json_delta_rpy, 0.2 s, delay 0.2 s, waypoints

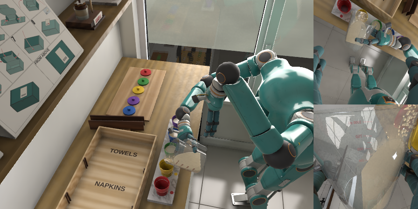R 519 219 139, 2 99 -15, 50 -14 -86, 109, tips 0 -64 146, 12 64 147, -12 60 147. L 471 247 411, 21 -20 -96, 16 -96 23, 126, tips 0 75 145, 12 -74 147, -12 -74 147. Base. Camera 646 1005 1170, 0 -74 -67, -100 3 -3

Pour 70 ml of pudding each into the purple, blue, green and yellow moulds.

{"right": {"position": {"x": -4.6, "y": 0.1, "z": 2.0}, "rotation": {"roll": 0.3, "pitch": 5.1, "yaw": 0.0}, "grip": 0.75, "thumb": {"thumb_x": 0.0, "thumb_y": 25.0, "thumb_z": 2.0}, "index": {"index_x": 0.0, "index_y": -23.9, "index_z": 2.7}, "middle": {"middle_x": 0.0, "middle_y": -24.0, "middle_z": 1.8}}, "left": {"position": {"x": -0.5, "y": -0.3, "z": 0.7}, "rotation": {"roll": 0.1, "pitch": 0.4, "yaw": 0.0}}, "base": {"forward": 0.4, "left": 0.0, "turn_left": 0.0}}
